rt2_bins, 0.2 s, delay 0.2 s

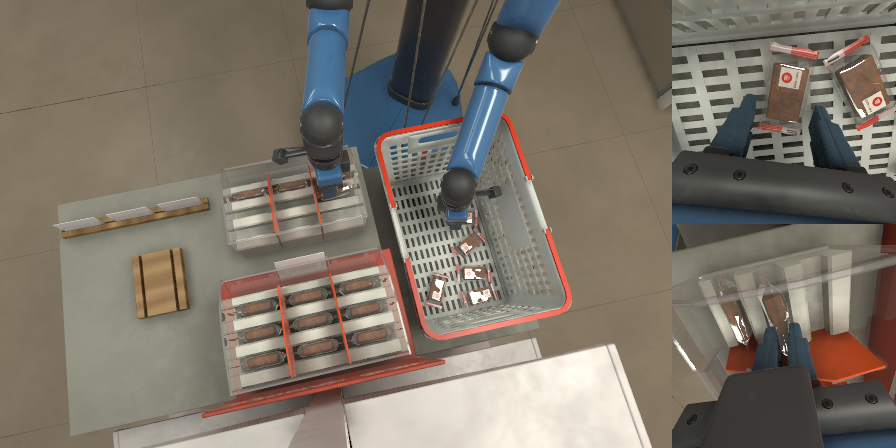R 534 20 255, 14 12 -98, 75 63 18, 12. L 371 307 35, -9 19 -98, 91 42 0, 56. Base. Camera 828 198 1210, -23 -13 -96, -48 88 0

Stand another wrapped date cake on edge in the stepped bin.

0 128 128 122 128 128 128 224 128 128 127 128 128 128 104 128 128 128
